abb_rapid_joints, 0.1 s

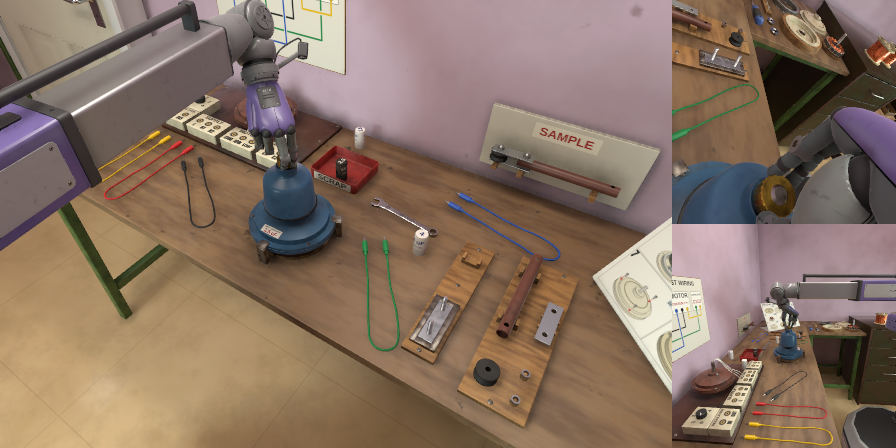R joints -6 90 255 -28 -114 129, 730 -14 198, 2 -1 -100, -62 -78 -1, 26, tips 15 26 122, 24 66 123, 7 67 122, -8 29 64, -17 31 57. Torso joints 700. Camera 220 -477 696, 59 41 -70, 56 -83 -1
MoveAbsJ [-6.4,90.0,255.4,-28.3,-113.9,129.1], vmax, fine, tool0;
g_MoveTo 25.9;
Set_thumb [15.0,25.5,121.8];
Set_index [24.4,65.9,123.3];
Set_middle [6.6,66.9,122.5];
Set_ring [-7.7,28.6,64.4];
Set_little [-17.0,31.1,56.5];
Set_torso [700.4];

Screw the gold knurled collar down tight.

MoveAbsJ [-6.6,90.0,252.4,-28.9,-113.2,127.6], vmax, fine, tool0;
g_MoveTo 12.1;
Set_thumb [15.5,27.5,121.3];
Set_index [24.4,64.5,122.8];
Set_middle [6.0,65.9,122.0];
Set_ring [-7.9,28.7,63.1];
Set_little [-16.1,31.1,57.4];
